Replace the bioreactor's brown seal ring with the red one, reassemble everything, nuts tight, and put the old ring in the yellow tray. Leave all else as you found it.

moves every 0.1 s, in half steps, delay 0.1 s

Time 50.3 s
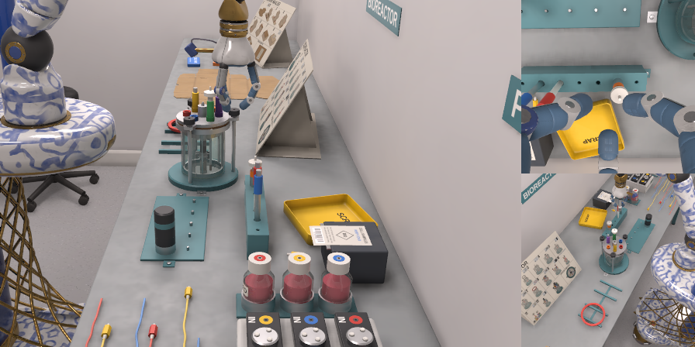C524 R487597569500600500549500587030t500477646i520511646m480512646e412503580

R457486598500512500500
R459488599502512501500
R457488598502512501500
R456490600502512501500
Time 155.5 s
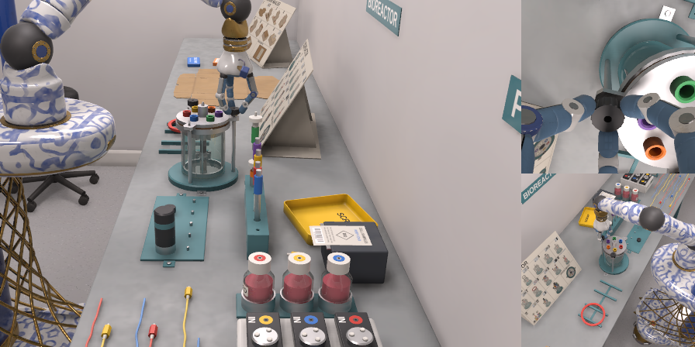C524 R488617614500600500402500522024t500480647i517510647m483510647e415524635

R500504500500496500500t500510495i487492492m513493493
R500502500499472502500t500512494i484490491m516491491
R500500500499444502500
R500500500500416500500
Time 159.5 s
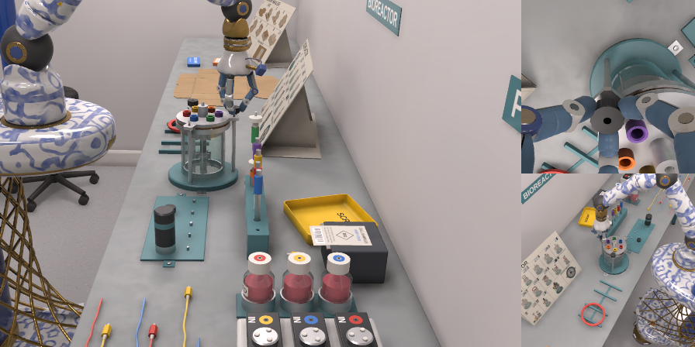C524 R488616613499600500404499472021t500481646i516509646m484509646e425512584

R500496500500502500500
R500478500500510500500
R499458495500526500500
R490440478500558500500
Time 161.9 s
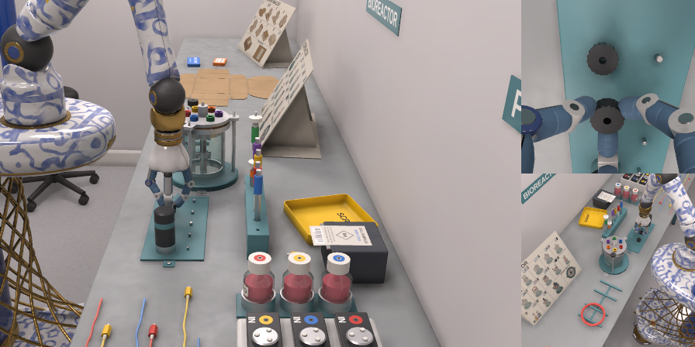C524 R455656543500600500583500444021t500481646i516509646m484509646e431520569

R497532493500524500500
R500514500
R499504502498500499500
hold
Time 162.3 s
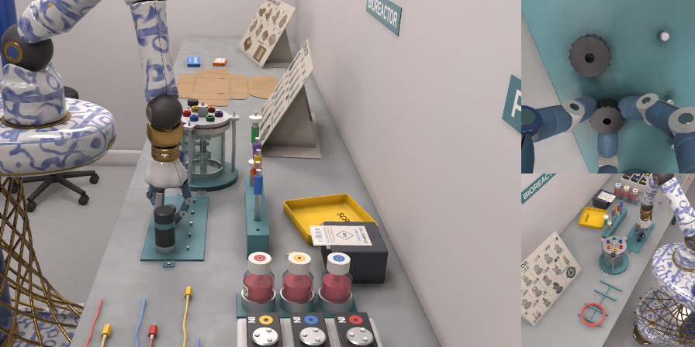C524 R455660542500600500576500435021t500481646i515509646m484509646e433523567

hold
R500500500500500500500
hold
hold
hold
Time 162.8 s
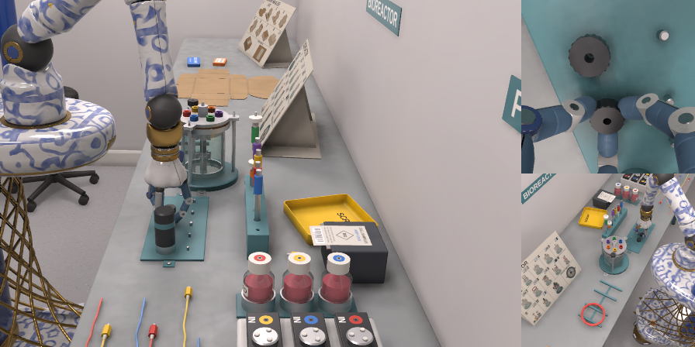C524 R455660542500600499575499434022t500480646i516509646m484509646e433523567

Rt500510496i487494494m512492494
Rt500504499i494497498m505497498
Rt500499500i501500500m499500500
Rt500499500i501500500m499500500
Rt500498500i501501500m499501500
Rt500498500i501501500m498501500
Ri501501500
hold
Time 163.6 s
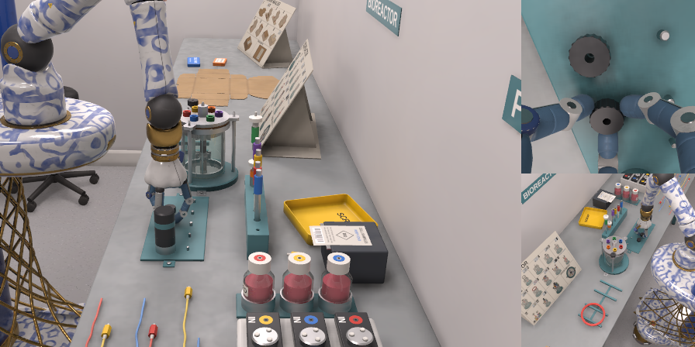C524 R455660542500600500575499434027t500477646i518510646m481511646e433523567

Ri502501500m498501500
Rt500499500i503501500
hold
Ri502501500
hold
R500498500
R499478502500506500500t500503499i496498499m504498499
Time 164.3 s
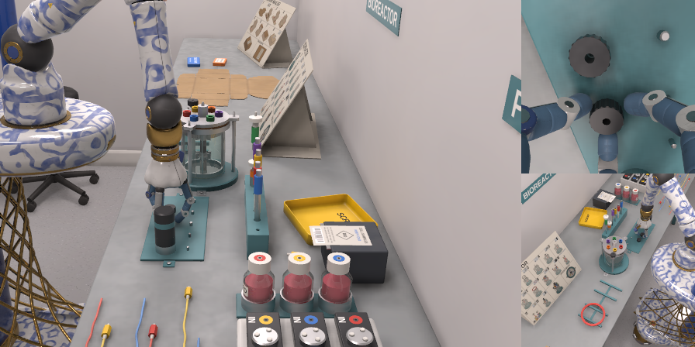C524 R455660542500600500576499434032t500476646i521512646m479512646e433523567

R500454504500514500500t500500501i500500501m500500501
R497432524500534500500t500503500i496498499m504498499
R495418548500554500500t500499501i501501501m498501501
R494418569500566500500t500499500
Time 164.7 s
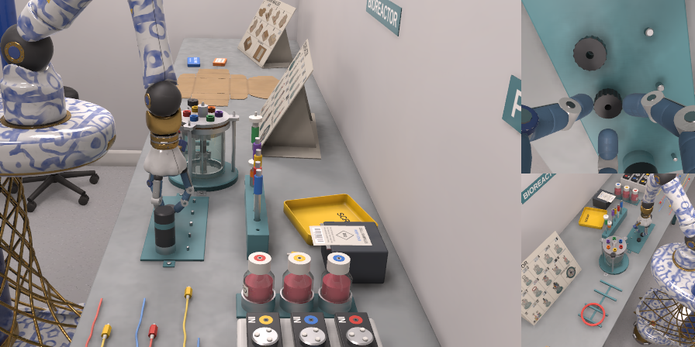C524 R454649545501600500563499422027t500478646i519511646m482511646e426514578

R492424579499568502500
R494430587499570502500
R497432591500570500500
R500436593500570500500
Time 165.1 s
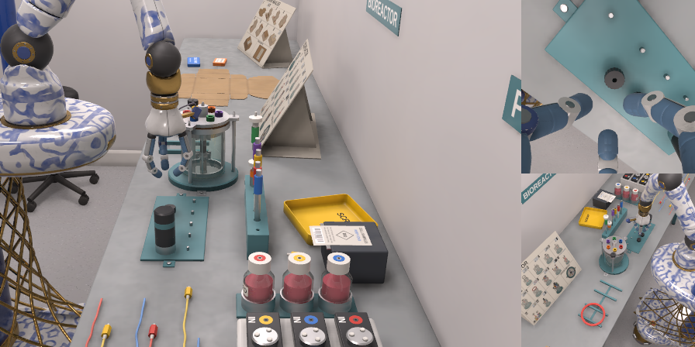C524 R453633562501600499517499402031t500476647i520512647m479512647e413504597

R502440594501568503500
R503442595501568503500
R505444596500570500500
R509448598498570499500
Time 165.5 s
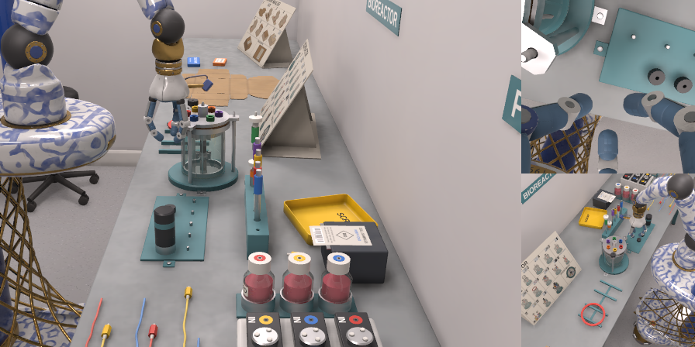C524 R453620582500600500467500405031t500476647i520512647m479512647e398500608

R511450602500568500500
R513456603500568500500e458508554
R514462604500570500500
R520472607500570500500
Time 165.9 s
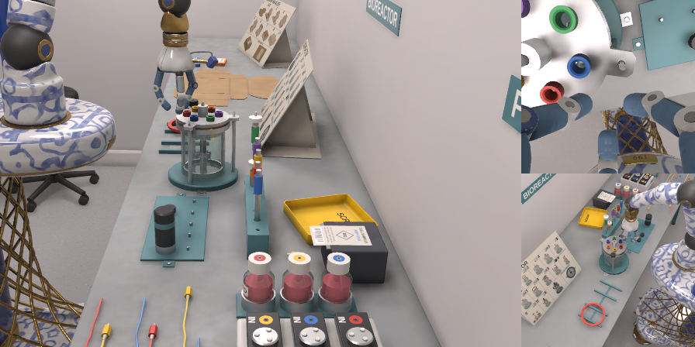C524 R454610604500600500426500433031t500476647i520512647m479512647e388501619

R521484608500568500500
R523508598500564500500
R521530582500558500500
R516538551503544499500
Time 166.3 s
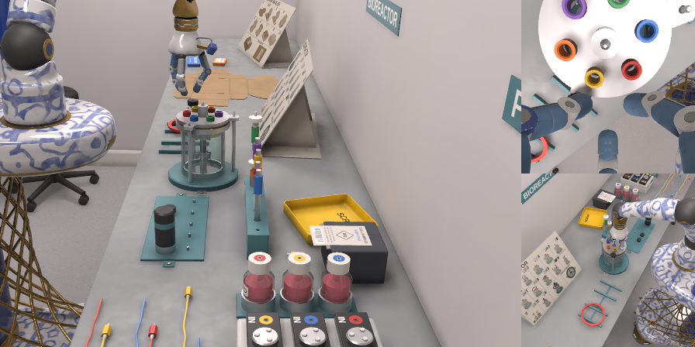C524 R458608626500600499403500476031t500476647i520512647m479512647e387510635

R507536523503526499500
R504522505501512498500
R502510501500504500500
hold
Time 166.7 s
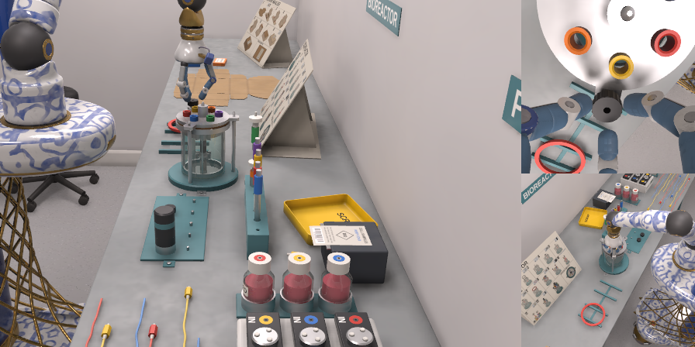C524 R460615631500600500400500493031t500476647i520512647m479512647e389513639

hold
R499506497500512500500e498512515
R498512499500520500500e496526530
R500510500500516500500e497520524
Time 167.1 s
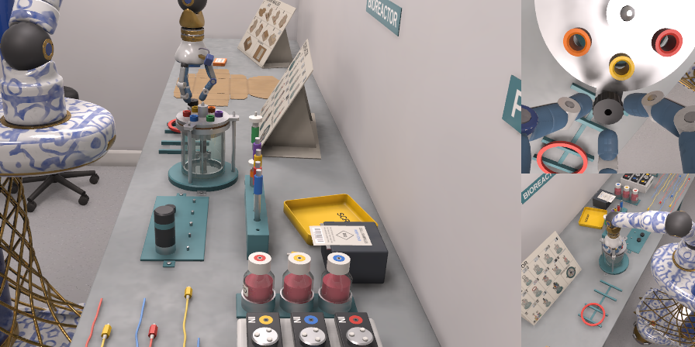C524 R459616631499600500400499499031t500476647i520512647m479512647e388516642

Re499508509
hold
hold
R501502503t500503500i497498500m503498500
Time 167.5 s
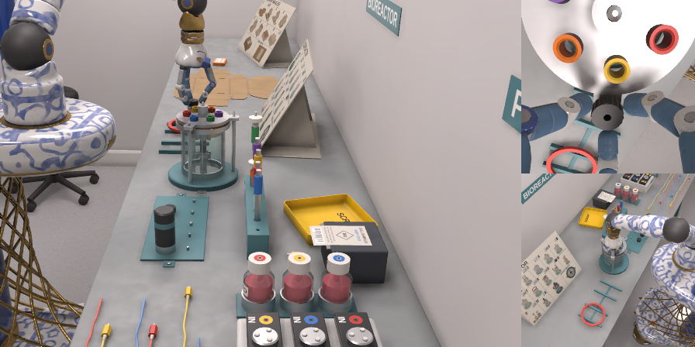C524 R460617631499600500400499504031t500476647i520512647m479512647e388517643

R501506503t500505500i495497500m505497500
R500508500
R500506500t500505500i499499500m505497500
Rt500503499i495497498m504498498
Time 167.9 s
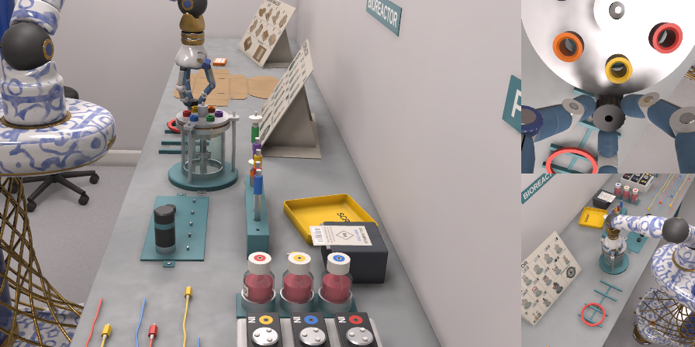C524 R460618631499600500400499504024t500480647i517510647m483510647e389518644

R501504503t500510495i486492493m513493493
Rt500516492i478487487m520489487
R500502500500498500500t500518491i476486485m522488486
R500500500500488500500
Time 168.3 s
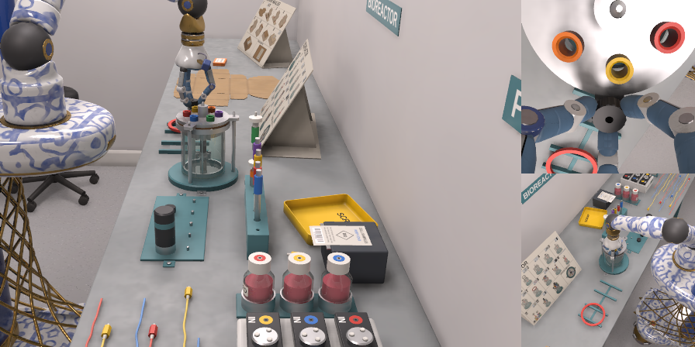C524 R460618632499600500400499503021t500482646i517510647m485508646e389518644

R500500500500478500500
R500500500500468500500i477485485
R500500500500462500500t500512494i484487490m516494492
R500500500502458501500i484485490m518495491
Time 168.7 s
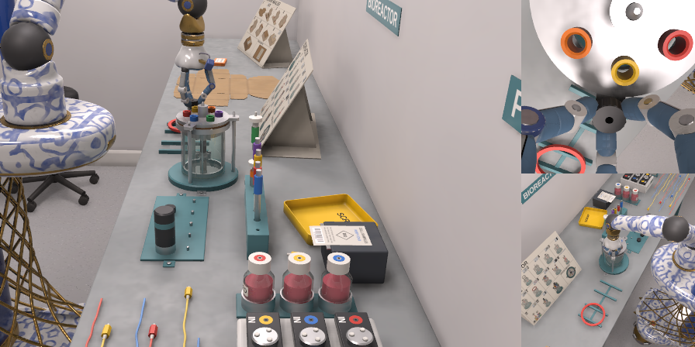C524 R460618631500600499401500486020t500482646i515512646m484506646e389516642

R502500501502458501500t500514493i483483488m521495490
R502500501500460500500t500516492i481481486m524495488
R499500502500460500500i481480486m525495487
R499500502500458500500t500516492i482478486m526496487
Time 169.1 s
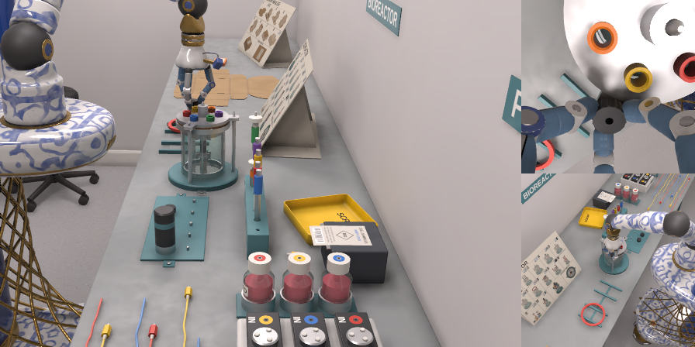C524 R460618631500600500410499457020t500483646i514514646m483505646e391513638

R500500500500458500500i483477486m526497487
R500500500500458500500i485475486m526499488
R503500499502462501500i485474485m525502488
R503500499500476500500i486472485m524504489
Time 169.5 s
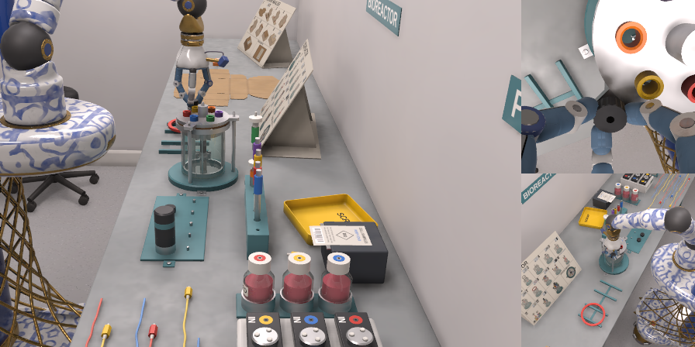C524 R459618632500600499426499432019t500483646i512516646m485502645e392511635

R503500499501490498500i487470485m524505489
Ri488469485m525506489
Rm524507490
R504500498500496500500
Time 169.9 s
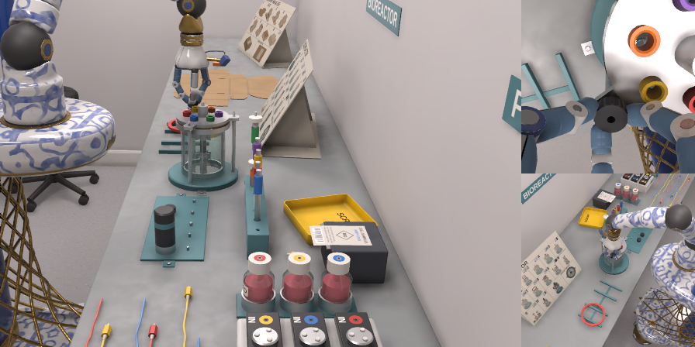C524 R459618632500600500431500427019t500483646i512516646m485502645e391511635

R504500498500482500500
R504500498500468500500e503496495
R504500498500460500500
R504500498500460500500
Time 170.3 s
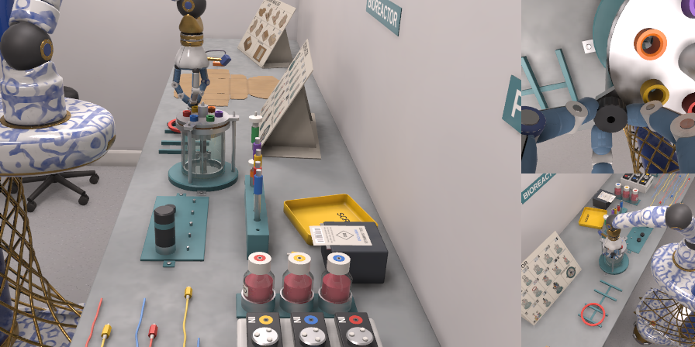C524 R459618632500600500443500418019t500483646i512516646m485502645e392510634

R505500499500474500500
R505500499
Rt499515492i484473485m522503490
Ri481475485m519500490
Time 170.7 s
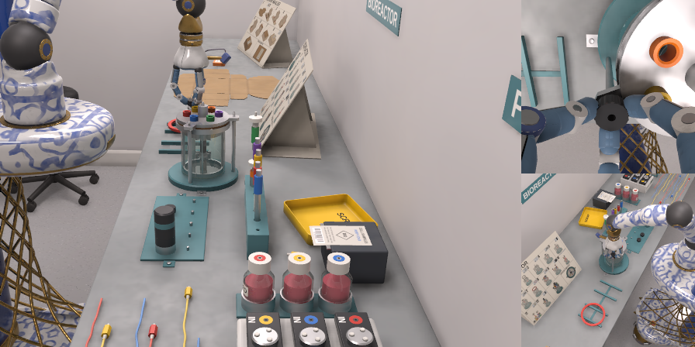C524 R458618632500600499456499410020t500483645i520510647m489510645e392509632

R508500498501496498500t500514493i480478486m517498492
R508500498500474500500t500512494i479483487m513494493
R507498497500446500500i477493489m509488494
R507498497502416501500t500510495i477495490m508487494
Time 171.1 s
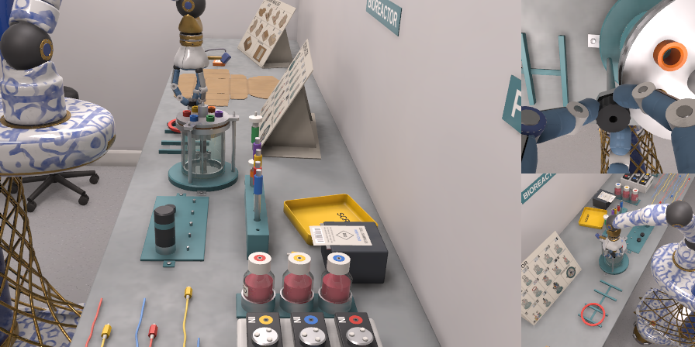C524 R459618632500600499469499405021t500484645i523501646m492516645e393508630

R507500497502396501500i477495490m509487494
R505500499500386500500i478494490m511488493
R504500500500384500500e511488469
R504500500502384501500
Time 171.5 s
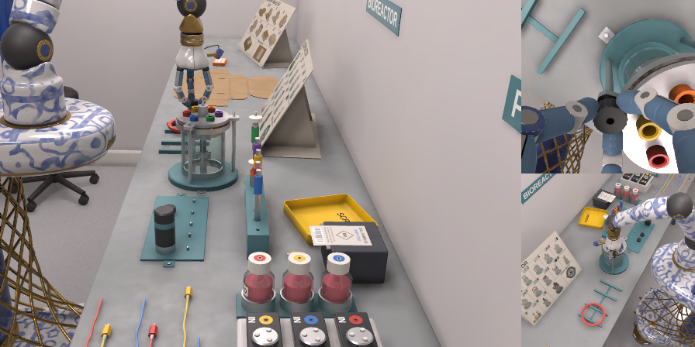C524 R459618631500600499543499410021t500483645i518506646m486512646e396505623

R503500502502384501500
R502500501502386501500
R502500501502384501500t501511495i482492490
R502500501502384501500e511494478
